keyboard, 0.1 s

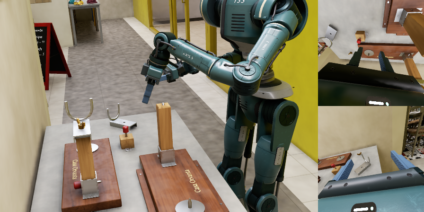R -72 479 1699, -96 13 -23, -23 2 97, 110. L -72 438 1302, -37 93 3, -6 1 -100, 48. Base. Camera 1477, -2 34 94, 100 6 0

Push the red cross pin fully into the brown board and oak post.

L> a12 f15 w13 e2 j1
